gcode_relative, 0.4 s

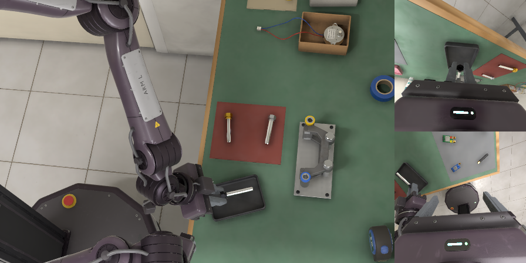R 435 -110 200, -1 0 -100, -21 -98 0, 110. L 473 98 57, 50 19 -85, -35 93 0, 16. Camera 629 -277 1383, -16 36 -92, 98 14 -11

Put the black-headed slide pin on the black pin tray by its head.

T1 G91 G1 X-0.6 Y0.1 Z0.2
T2 G91 G1 X-0.3 Y0.3 Z-8.0 A0.0 B0.0 C0.0 S0.0
